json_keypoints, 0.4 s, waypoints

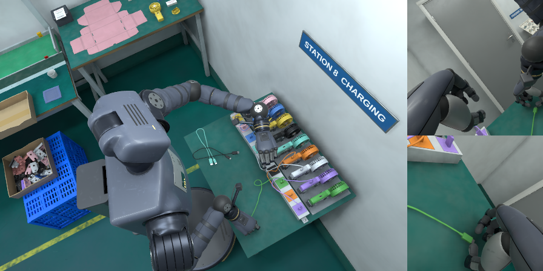R 304 -147 11, -1 -1 -100, 69 -73 0, 10, tips 17 29 106, 18 64 108, 6 43 74, -10 40 66, -21 39 60. L 424 19 218, -12 -63 -77, 12 76 -64, 8, tips 15 -30 125, 15 -63 126, 7 -44 74, -10 -41 65, -22 -39 60. Base. Camera 234 -307 1224, -1 47 -88, 96 -25 -14
{"right": {"points": [304.9, -146.0, 131.2, 293.8, -136.3, 11.1, 314.3, -158.0, 11.2], "thumb": [17.2, 29.1, 106.1], "index": [17.7, 64.5, 108.2], "middle": [6.2, 43.4, 74.3], "ring": [-9.8, 40.3, 66.1], "little": [-21.3, 38.9, 60.1]}, "left": {"points": [437.5, 94.5, 310.0, 425.3, 29.5, 208.9, 421.9, 8.1, 227.0], "thumb": [15.0, -30.2, 124.6], "index": [15.1, -63.3, 125.8], "middle": [6.7, -43.7, 73.8], "ring": [-10.0, -40.5, 65.5], "little": [-21.7, -38.7, 59.7]}, "base": [0.0, 0.0, 0.000]}

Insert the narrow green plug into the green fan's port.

{"right": {"points": [309.2, -145.0, 113.1, 297.9, -134.8, -6.9, 318.6, -156.9, -6.9], "thumb": [17.2, 29.1, 106.2], "index": [17.7, 64.4, 108.2], "middle": [6.2, 43.5, 74.5], "little": [-21.1, 38.9, 60.2]}, "left": {"points": [437.7, 94.3, 310.3, 425.4, 29.3, 209.1, 422.1, 7.9, 227.2], "thumb": [15.0, -29.4, 124.3], "index": [15.0, -63.2, 125.8], "middle": [6.6, -43.7, 73.9], "ring": [-10.0, -40.7, 64.9], "little": [-20.9, -39.4, 58.9]}}
